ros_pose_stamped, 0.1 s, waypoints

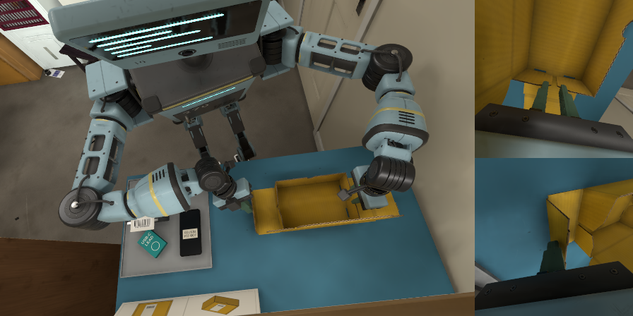R 487 -12 58, 44 31 -84, 8 92 38, 0. L 577 302 77, 1 0 -100, -97 26 -1, 22. Base. Camera 618 -31 798, -38 6 -92, 36 93 -9
right_pose: {position: {x: 0.4867, y: -0.0118, z: 0.0580}, orientation: {x: 0.080, y: 0.957, z: 0.180, w: 0.212}}
right_gripper: {position: 0.0000}
left_pose: {position: {x: 0.5767, y: 0.3022, z: 0.0767}, orientation: {x: -0.609, y: 0.793, z: -0.005, w: 0.003}}
left_gripper: {position: 0.0221}
base: {forward: 0.0000, left: 0.0000, turn_left: 0.000}

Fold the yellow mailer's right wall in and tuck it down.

right_pose: {position: {x: 0.4876, y: -0.0125, z: 0.0308}, orientation: {x: 0.079, y: 0.955, z: 0.191, w: 0.212}}
right_gripper: {position: 0.0001}
left_pose: {position: {x: 0.5787, y: 0.3024, z: 0.0649}, orientation: {x: -0.610, y: 0.793, z: 0.003, w: -0.005}}
left_gripper: {position: 0.0236}
base: {forward: 0.0000, left: -0.0001, turn_left: 0.000}
